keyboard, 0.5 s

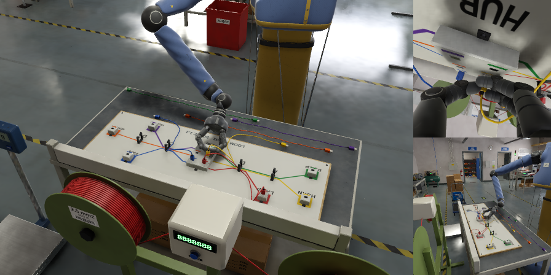R 2 1115 1223, -29 48 -83, 96 19 -22, 0, tips 0 -13 161, 15 -2 156, -15 16 162. Base. Camera 1184, 0 64 76, 100 0 0

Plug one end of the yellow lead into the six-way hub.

> a1 f1 w1 e4 l1
